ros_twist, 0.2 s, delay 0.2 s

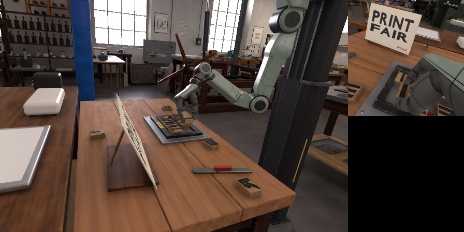R 528 23 78, -7 41 -91, 99 12 -2, 23, tips 19 27 149, 20 84 150, 8 54 76, -13 52 68. Base. Camera 860 877 403, -28 -90 -34, -96 27 8

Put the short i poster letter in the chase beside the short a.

twist: {linear: {x: 0.001, y: 0.002, z: -0.030}, angular: {x: -0.03, y: 0.01, z: -0.04}}
gripper: {position: 0.008}
thumb: {thumb_x: 0.000, thumb_y: 0.000, thumb_z: 0.000}
index: {index_x: 0.000, index_y: 0.000, index_z: 0.000}
middle: {middle_x: 0.000, middle_y: 0.000, middle_z: 0.000}
ring: {ring_x: 0.000, ring_y: 0.000, ring_z: 0.000}
cmd_vel: {linear: {x: 0.000, y: 0.000}, angular: {z: 0.00}}
